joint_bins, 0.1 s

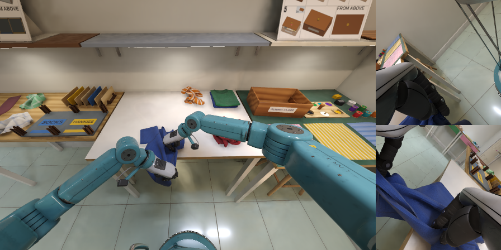R joints 76 10 -89 69 89 -46 -34, 504 66 805, 1 0 -100, 8 100 0, 0, tips -8 43 120, 20 37 120, 5 48 126. L joints 33 33 -45 116 65 -77 -42, 361 78 811, 3 0 -100, 9 100 0, 0, tips -2 -48 120, 18 -29 115, 4 -59 130. Torso joints 283. Base. Head -1 46. Camera 161 -2 1339, 69 -1 -72, -2 -100 0

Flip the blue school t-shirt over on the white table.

128 126 130 123 130 127 124 0 128 128 128 128 128 128 128 128 128 130 127 128 125 129 128 126 0 128 128 128 128 128 128 128 128 128 128 128 128 128 128 128
